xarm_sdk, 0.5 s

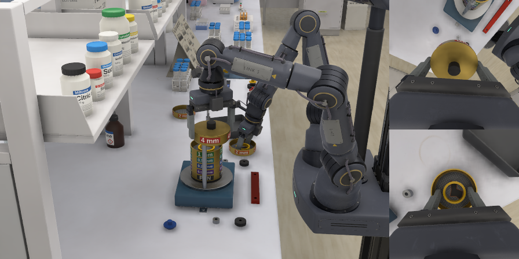R 364 -211 26, 26 -14 -95, -48 -88 0, 66. L 454 304 330, 0 0 -100, -89 -46 0, 106. Base. Camera 366 1584 937, 10 -90 -43, -99 -10 -1
right.set_servo_cartesian([363.9, -210.8, 25.6, 179.8, -17.3, -28.5])
right.set_gripper_position(510)
left.set_servo_cartesian([454.5, 304.4, 329.6, 179.8, 0.1, -62.9])
left.set_gripper_position(819)
base.move(0.0, 0.0, 0.0)

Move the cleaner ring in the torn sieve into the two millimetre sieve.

right.set_servo_cartesian([364.4, -210.4, 33.0, 179.9, -17.3, -28.5])
right.set_gripper_position(332)
left.set_servo_cartesian([454.5, 304.4, 330.3, 179.9, 0.1, -62.9])
left.set_gripper_position(711)
base.move(-0.1, -0.1, 0.0)
